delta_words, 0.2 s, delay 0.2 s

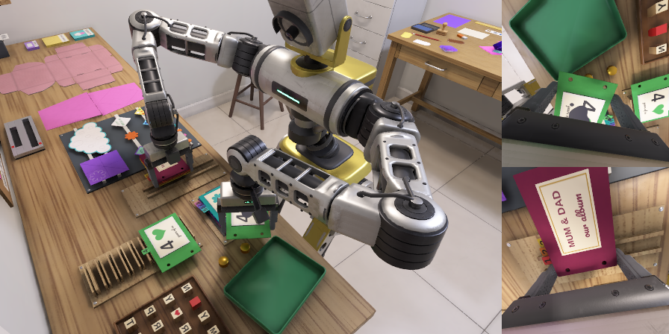R -227 666 687, 0 100 0, 81 0 59, 100. L -8 608 462, 0 100 0, -100 0 -6, 99. Base. Camera 697, 0 68 73, 100 0 0

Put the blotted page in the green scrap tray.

R right 0 tipaway 0 close 20 L right 31 down 7 near 82 cw 31 close 19 B500500500
